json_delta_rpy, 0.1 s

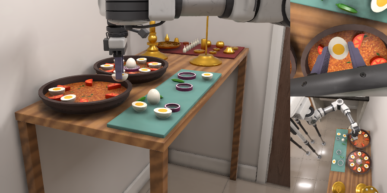R 733 -14 96, 0 0 -100, -53 85 0, 40. Base. Camera 75 839 411, 52 -78 -35, -84 -54 -2

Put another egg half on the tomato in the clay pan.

{"arm": {"position": {"x": 3.3, "y": 1.0, "z": -6.6}, "rotation": {"roll": 0.0, "pitch": -0.1, "yaw": 1.8}, "grip": 0.34}}
